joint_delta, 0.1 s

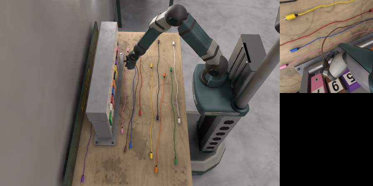R joints 23 41 114 -2 -136, 555 -250 109, 52 -68 -52, 0 60 -80, 3, tips 18 33 106, 18 57 108, 6 45 63. Torso joints 703. Base. Camera 433 794 1340, 2 -54 -84, -100 -3 0

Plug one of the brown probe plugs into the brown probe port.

R498512446597519497t500505497i501494497m500500500
